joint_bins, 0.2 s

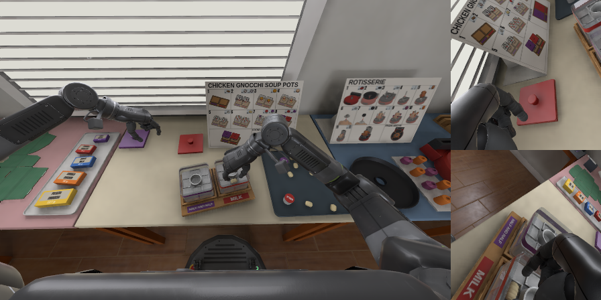R joints 46 30 -49 115 80 -86 -36, 336 -36 109, 0 0 -100, -23 97 0, 18, tips 15 24 125, 15 71 125, 6 44 66, -10 40 60, -22 41 54. L joints 79 65 -77 94 106 -60 -38, 489 290 162, 1 -1 -100, -50 87 -1, 33, tips 15 -13 124, 15 -80 125, 6 -43 74, -10 -41 66, -21 -39 60. Torso joints 302. Base. Head -1 50. Camera 85 1 586, 62 -1 -79, -1 -100 0

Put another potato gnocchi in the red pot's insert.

138 135 140 142 139 120 152 52 128 128 128 128 127 128 128 128 133 128 128 131 128 128 129 128 128 128 128 128 128 128 89 128 128 128 128 128 128 128 128 128 128 128 128 128 128 128 128 128 128 128 128 128
